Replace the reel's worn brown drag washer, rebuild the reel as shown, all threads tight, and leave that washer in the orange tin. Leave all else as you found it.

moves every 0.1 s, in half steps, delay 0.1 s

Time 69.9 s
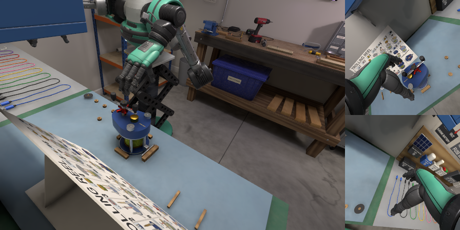C537 R380565433500600500430500428096t515488623i521606624m504606625r487607622l472604602e353544518 L478569375500600500570500572096t515512623i521394624m504394625r487393622l472396602e537582432

hold
R501492502e498480505 L500492500
R501476502e499444513 L501476502e496482501
R501456502498500501500e503416518 L501458502498500501500e497466503
R503448501e507410519 L503450503e499454503
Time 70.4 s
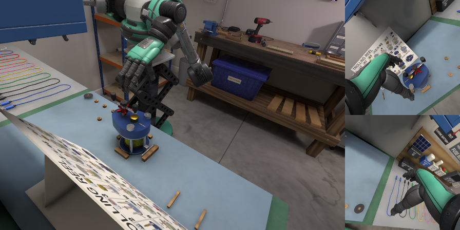C537 R380562433499600500430500429096t515488623i521606624m504606625r487607622l472604602e353539519 L478566375499600499570501572096t515512623i521394624m504394625r487393622l472396602e537580431

R501452502e508420514 L503454503e500454500
R498460501e507432512 L500462500e498458501
R497478499e506446510 L497476497502500499500e498468507
Re505468507 L497492497e498486505
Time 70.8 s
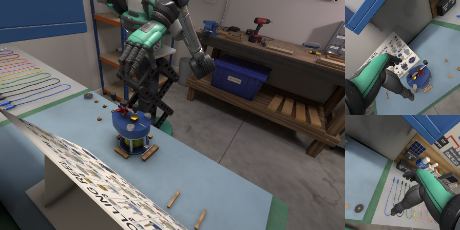C537 R380552433499600500430499429096t515488623i521606624m504606625r487607622l472604602e354521523 L478556375499600499570501572096t515512623i521394624m504394625r487393622l472396602e537570432

R499502498
R500504500502500499500
hold
R500496500
